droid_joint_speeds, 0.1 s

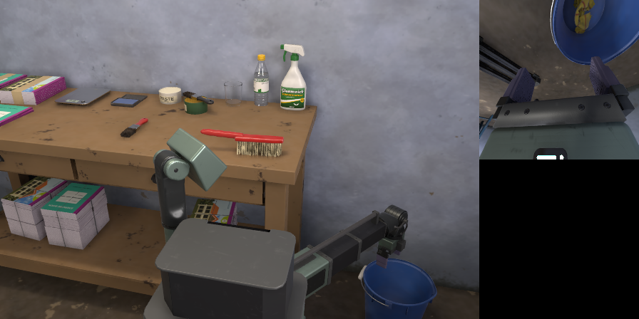R joints 36 129 128 0 -90 -96, 580 -389 452, 0 0 -100, 87 -50 0, 94. Torso joints 165. Base. Camera -811 -202 1525, 86 24 -45, 26 -97 -2

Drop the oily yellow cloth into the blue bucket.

done
